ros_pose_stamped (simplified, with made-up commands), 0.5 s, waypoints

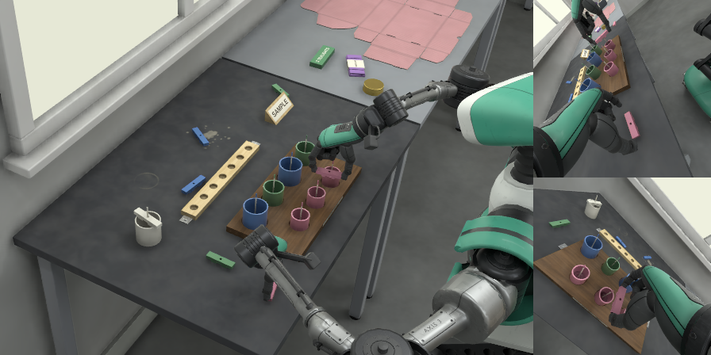R 501 -70 111, 1 1 -100, 98 18 1, 37, tips 15 11 124, 15 80 125, 7 45 65, -10 42 58, -22 41 53. L 487 231 42, -1 -1 -100, -22 98 -1, 51, tips 15 -1 125, 15 -92 126, 7 -43 74, -10 -41 66, -22 -39 60. Base. Camera 88 1191 1191, 31 -70 -65, -89 -46 7
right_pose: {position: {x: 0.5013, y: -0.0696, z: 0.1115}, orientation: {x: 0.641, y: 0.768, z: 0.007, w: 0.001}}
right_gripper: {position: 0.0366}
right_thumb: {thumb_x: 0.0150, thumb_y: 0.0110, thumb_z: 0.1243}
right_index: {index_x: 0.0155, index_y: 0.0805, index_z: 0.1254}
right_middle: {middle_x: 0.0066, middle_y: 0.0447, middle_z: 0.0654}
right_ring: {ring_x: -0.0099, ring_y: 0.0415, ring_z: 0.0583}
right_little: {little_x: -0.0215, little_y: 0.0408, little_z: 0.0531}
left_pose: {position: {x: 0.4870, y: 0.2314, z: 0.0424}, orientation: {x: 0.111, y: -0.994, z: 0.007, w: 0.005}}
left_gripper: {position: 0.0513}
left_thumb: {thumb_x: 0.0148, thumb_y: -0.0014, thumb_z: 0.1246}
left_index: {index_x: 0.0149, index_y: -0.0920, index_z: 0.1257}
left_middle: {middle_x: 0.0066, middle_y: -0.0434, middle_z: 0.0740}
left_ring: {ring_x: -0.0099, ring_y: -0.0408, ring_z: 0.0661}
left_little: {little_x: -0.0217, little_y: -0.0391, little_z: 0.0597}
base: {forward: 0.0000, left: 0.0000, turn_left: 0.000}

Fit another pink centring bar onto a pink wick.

right_pose: {position: {x: 0.5186, y: -0.0545, z: 0.1109}, orientation: {x: 0.709, y: 0.705, z: 0.007, w: 0.006}}
right_gripper: {position: 0.0210}
right_thumb: {thumb_x: 0.0154, thumb_y: 0.0180, thumb_z: 0.1237}
right_index: {index_x: 0.0159, index_y: 0.0740, index_z: 0.1251}
right_middle: {middle_x: 0.0067, middle_y: 0.0448, middle_z: 0.0653}
right_ring: {ring_x: -0.0100, ring_y: 0.0417, ring_z: 0.0580}
right_little: {little_x: -0.0211, little_y: 0.0407, little_z: 0.0531}
left_pose: {position: {x: 0.4870, y: 0.2315, z: 0.0420}, orientation: {x: 0.111, y: -0.994, z: 0.007, w: 0.005}}
left_gripper: {position: 0.0516}
left_thumb: {thumb_x: 0.0149, thumb_y: -0.0015, thumb_z: 0.1247}
left_index: {index_x: 0.0149, index_y: -0.0922, index_z: 0.1256}
left_middle: {middle_x: 0.0066, middle_y: -0.0434, middle_z: 0.0742}
left_ring: {ring_x: -0.0099, ring_y: -0.0408, ring_z: 0.0662}
left_little: {little_x: -0.0214, little_y: -0.0391, little_z: 0.0598}
base: {forward: 0.0001, left: 0.0000, turn_left: 0.000}
